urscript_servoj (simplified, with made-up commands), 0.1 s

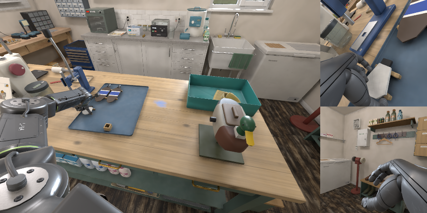R joints -15 37 19 131 -2 -53 82, 487 -412 1079, 79 8 -61, 45 -75 48, 34, tips 12 16 104, 20 62 105, 5 62 105, -8 33 55, -18 32 50. L joints 65 73 -95 53 61 -51 83, 433 717 901, 0 -1 -100, -14 -99 1, 41, tips 13 -2 98, 13 -76 99, 5 -36 62, -8 -34 55, -18 -33 50. Torso joints 797. Base. Head 27 42. Camera 127 39 1473, 66 33 -68, 45 -89 0
right: servoj([-0.2702, 0.6424, 0.3284, 2.2895, -0.0365, -0.9195, 1.4281])
right: rq_move(149)
right: set_thumb([0.012, 0.016, 0.104])
right: set_index([0.020, 0.062, 0.105])
right: set_middle([0.005, 0.062, 0.105])
right: set_ring([-0.008, 0.033, 0.055])
right: set_little([-0.018, 0.032, 0.050])
left: servoj([1.1381, 1.2756, -1.6546, 0.9250, 1.0560, -0.8823, 1.4503])
left: rq_move(125)
left: set_thumb([0.013, -0.002, 0.098])
left: set_index([0.013, -0.076, 0.099])
left: set_middle([0.005, -0.036, 0.062])
left: set_ring([-0.008, -0.034, 0.055])
left: set_little([-0.018, -0.033, 0.050])
set_torso([0.797])
set_base([0.000, 0.000, 0.0000])
set_head([0.4694, 0.7393])

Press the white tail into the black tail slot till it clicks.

right: set_thumb([0.012, 0.015, 0.104])
right: set_middle([0.006, 0.062, 0.105])
right: set_little([-0.017, 0.032, 0.049])
left: servoj([1.1374, 1.2764, -1.6548, 0.9283, 1.0539, -0.8828, 1.4538])
left: rq_move(130)
left: set_thumb([0.013, -0.005, 0.095])
left: set_index([0.013, -0.073, 0.096])
left: set_ring([-0.008, -0.034, 0.056])
set_base([0.000, 0.000, 0.0001])
